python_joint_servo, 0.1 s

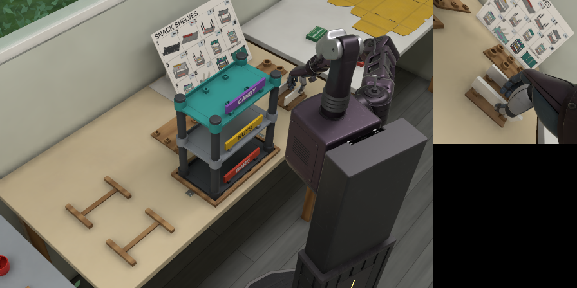R joints 85 53 -125 68 -54 17 150, 570 -329 64, 0 1 -100, 92 39 0, 22, tips 13 22 105, 18 56 105, 3 57 105, -11 57 102, -23 59 92. Torso joints 721. Base. Camera -670 757 1405, 60 -36 -71, -50 -86 1
arm.servo_j([1.479, 0.919, -2.185, 1.189, -0.939, 0.305, 2.612])
arm.gripper.move(0.022)
arm.move_thumb(0.013, 0.022, 0.105)
arm.move_index(0.018, 0.056, 0.105)
arm.move_middle(0.003, 0.057, 0.105)
arm.move_ring(-0.011, 0.057, 0.102)
arm.move_little(-0.023, 0.059, 0.092)
torso.move(0.721)
base.move(0.000, 0.000, 0.000)

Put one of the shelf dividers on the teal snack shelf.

arm.servo_j([1.409, 0.902, -2.131, 1.141, -0.910, 0.300, 2.556])
